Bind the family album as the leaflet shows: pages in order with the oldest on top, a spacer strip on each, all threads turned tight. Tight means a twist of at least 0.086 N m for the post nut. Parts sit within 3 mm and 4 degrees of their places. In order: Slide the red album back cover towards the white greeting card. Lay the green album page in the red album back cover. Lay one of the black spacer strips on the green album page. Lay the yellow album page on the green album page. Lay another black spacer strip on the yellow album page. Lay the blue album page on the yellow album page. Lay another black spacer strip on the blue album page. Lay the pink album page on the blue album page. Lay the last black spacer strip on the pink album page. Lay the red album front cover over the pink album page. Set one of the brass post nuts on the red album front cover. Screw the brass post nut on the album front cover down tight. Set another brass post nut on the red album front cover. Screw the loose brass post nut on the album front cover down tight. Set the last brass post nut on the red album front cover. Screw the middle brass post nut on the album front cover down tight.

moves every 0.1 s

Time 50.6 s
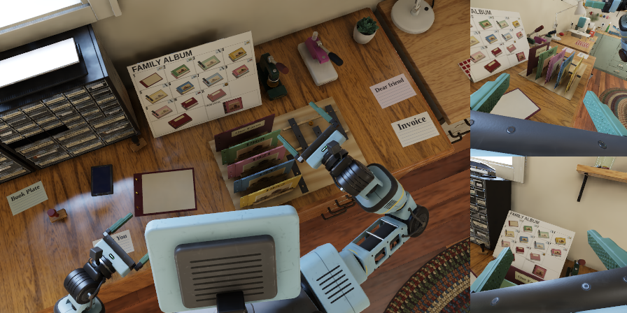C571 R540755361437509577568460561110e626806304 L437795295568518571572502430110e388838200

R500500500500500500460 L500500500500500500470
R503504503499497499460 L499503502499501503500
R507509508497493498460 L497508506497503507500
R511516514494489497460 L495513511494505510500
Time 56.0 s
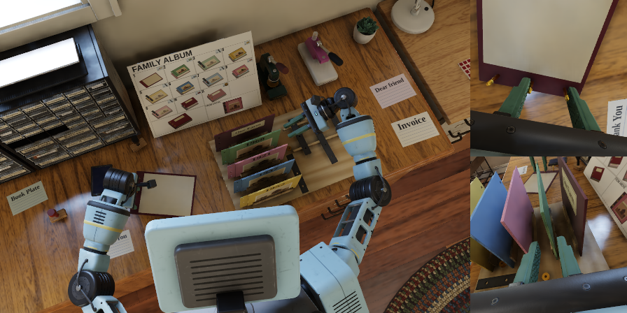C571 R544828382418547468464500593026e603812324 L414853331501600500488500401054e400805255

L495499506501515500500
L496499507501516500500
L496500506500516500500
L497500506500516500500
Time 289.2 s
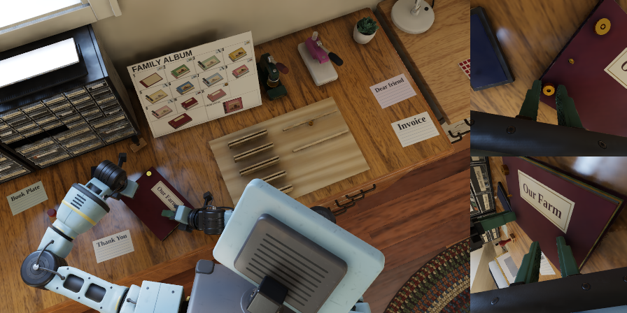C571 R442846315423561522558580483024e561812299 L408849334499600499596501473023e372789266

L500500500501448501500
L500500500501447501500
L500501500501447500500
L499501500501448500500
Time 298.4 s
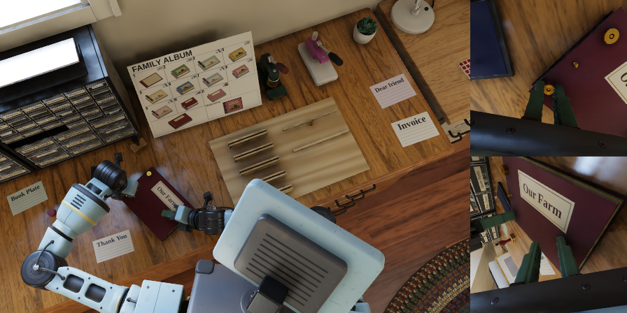C571 R442846315423561522558580483024e561812299 L408849334499600499595501470015e372790266

L499500500500552499500
L500500500499553500500e500497502
L500500500499553500500
L500500501499553499500
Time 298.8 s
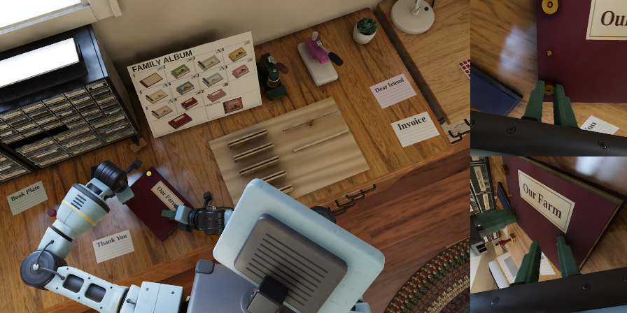C571 R442846315423561522558580483024e561812299 L408849334498600500546500411015e372789266

L500500500499553499500
L499500500499552499500
L499500500499553499500
L500500500499552500500
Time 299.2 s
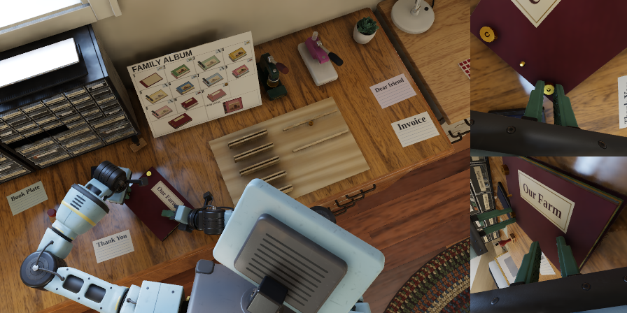C571 R442846315423561522558580483024e561812299 L408849334499600500470500405015e372789265

L500500500499552500500
L500500500498553500500
L500500500498553500500
L500500500499553500500
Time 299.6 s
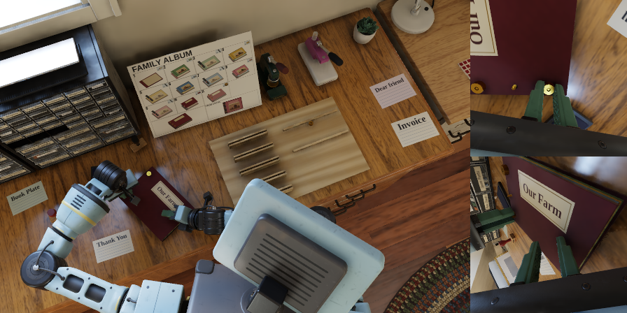C571 R442846315423561522558580483024e561812299 L408849334499600499412499453015e372790266

L500500500499552500500
L500500500499552499500e500497502
L500500500499549499500
L499500500499531500500
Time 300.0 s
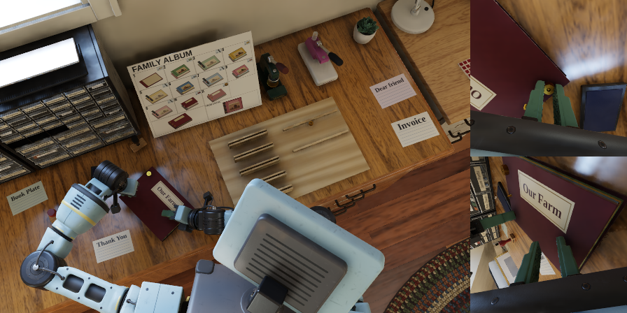C571 R442846315423561522558580483024e561812299 L408849334499600499404499526015e372789266

L499500500500512500500
hold
hold
L500500500500478500510
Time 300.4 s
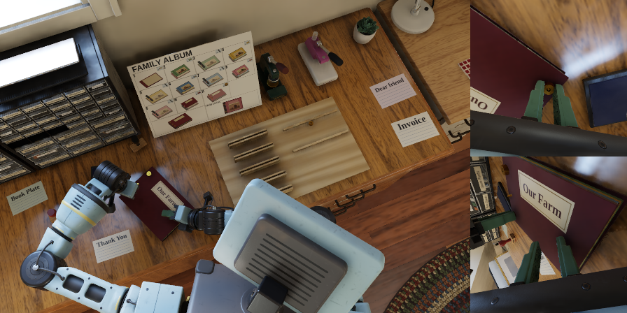C571 R442846315423561522558580483024e561812299 L408849334499600500407499537015e372789266

L500500500500456501508
L500500500500448501500
L500500501501448500500
L500500501501447500500
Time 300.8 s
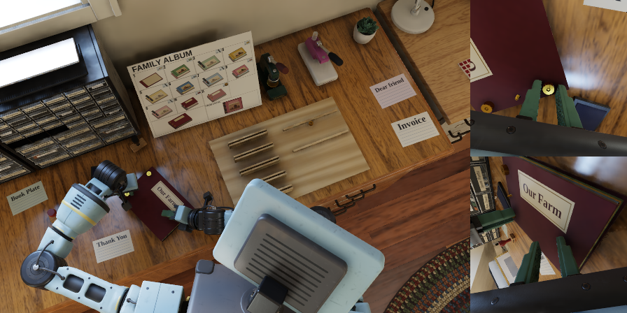C571 R442846315423561522558580483024e561812299 L408849334499600499405499468023e372789266

L500501500501448501500
L500500500501448501500
L500500500501447500500
L499501500501447500500
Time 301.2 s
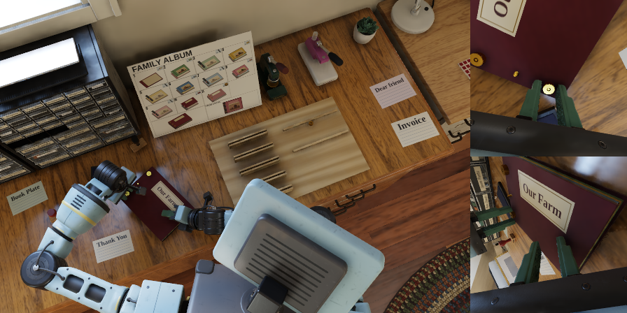C571 R442846315423561522558580483024e561812299 L408849334499600499455499411023e372790266

L499500501501447501500e499497500
L500500501501447501500
L500500501501448500500
L500501500500447500500
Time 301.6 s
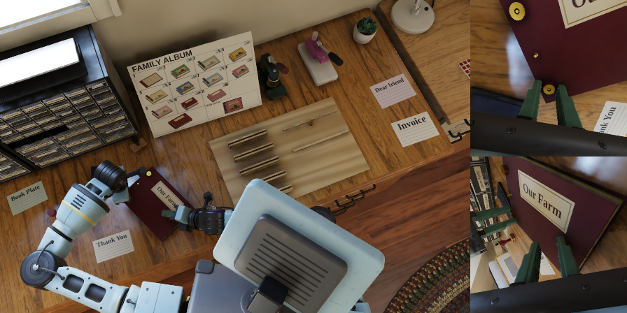C571 R442846315423561522558580483024e561812299 L408849334499600500531500405023e372789266

L500500500501447500500
L500500500501448501500
L500500500501448501500
L500501500501448500500
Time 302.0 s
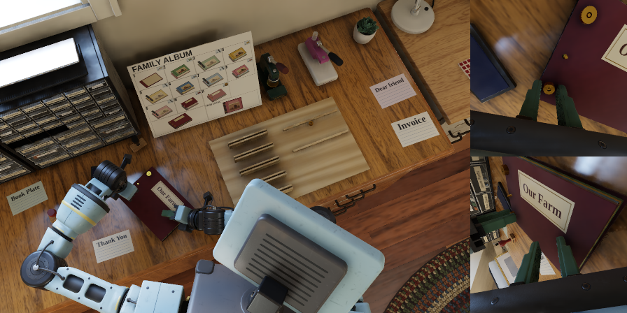C571 R442846315423561522558580483024e561812299 L408849334498600499589501454023e372790266

L500500500501447500500
L500500500500447501500
L500500501500447501500
L500501501501448501500
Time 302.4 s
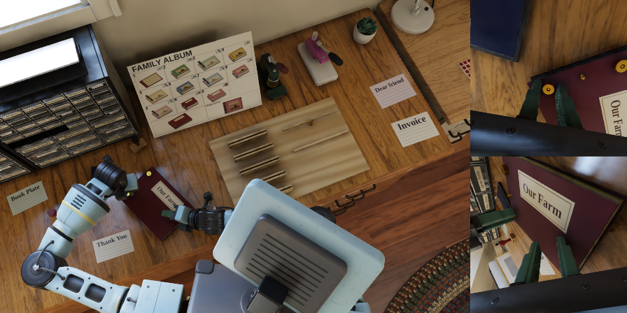C571 R442846315423561522558580483024e561812299 L408849334499600499595502530023e372790266

L500501500501447500500e499496500
L500500500501447500500
L499499501501447501500
L499501500500447501500
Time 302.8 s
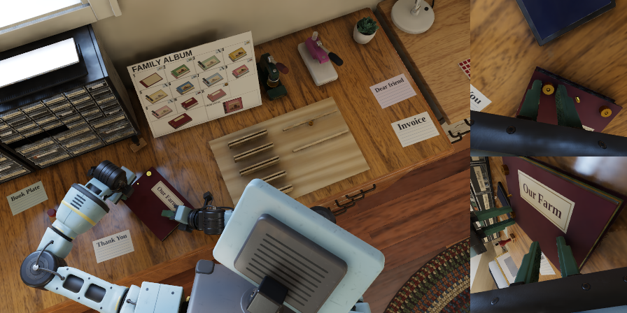C571 R442846315423561522558580483024e561812299 L408849334499600499546501589023e372789266

L500501500501447500500
L500500500501448500500
L500500500501448501500
L500501500500447501500
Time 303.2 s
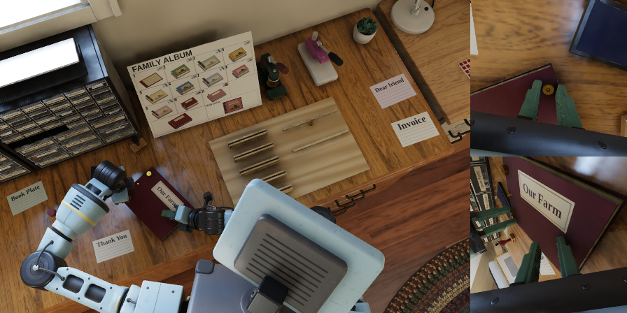C571 R442846315423561522558580483024e561812299 L408849334499600500471500596023e372789266

L500500501501454500477
L500500501500490500500
L500500500499530500500
L499501500499549499500
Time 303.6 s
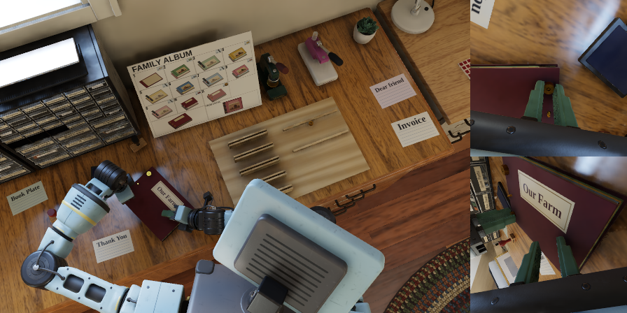C571 R442846315423561522558580483024e561812299 L408849334499600499455500589015e372790266

L499501500499553499500
L499501500499553500500
L499501501499553500500e499497500
L499501501499552500500
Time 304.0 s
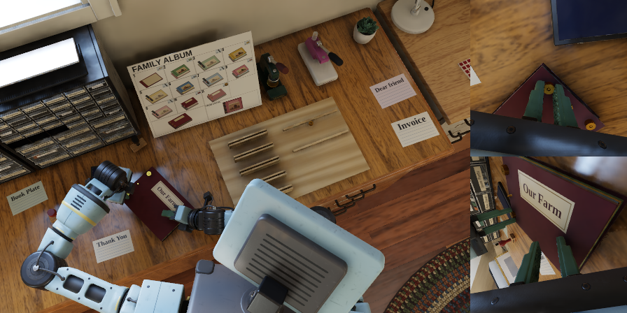C571 R442846315423561522558580483024e561812299 L408849334499600500531501595015e372789266

L499501501499552500500
L499500501499553500500
L499500501499553500500
L499500501499552500500
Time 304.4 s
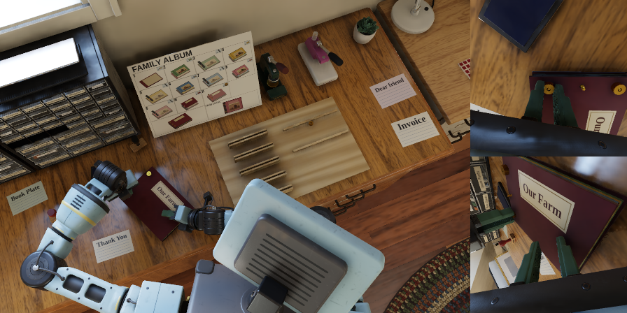C571 R442846315423561522558580483024e561812299 L408849334499600500589501545015e372789266

L499500501499552500500
L499500501499553500500
L500500501499553500500
L500500501499553499500
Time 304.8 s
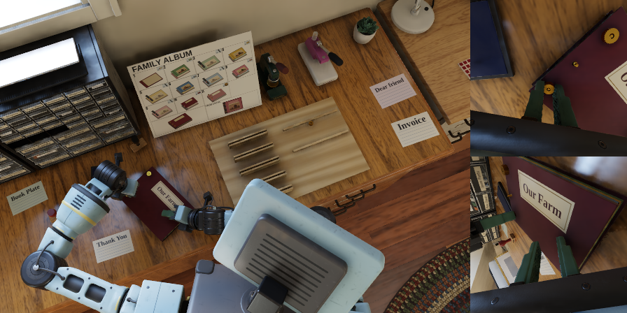C571 R442846315423561522558580483024e561812299 L408849334498600499595501469015e372790266

L500500501499552499500
L500500501500553499500
L500500501500553499500e499496500
L500500500499553499500
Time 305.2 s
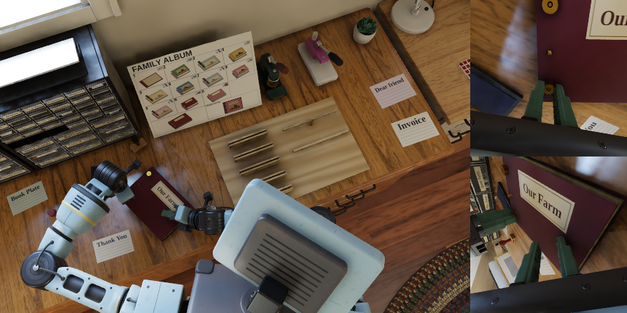C571 R442846315423561522558580483024e561812299 L408849334499600500546500411015e372789266

L500500500499552499500
L500500500499553499500
L500500500499553500500
L500500500499553500500
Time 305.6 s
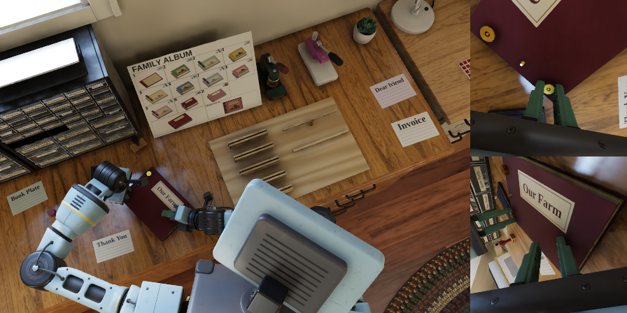C571 R442846315423561522558580483024e561812299 L408849334499600500470500404015e372789265

L500500500498553500500
L500500500498552500500
L500500500498553500500
L500500500499553500500
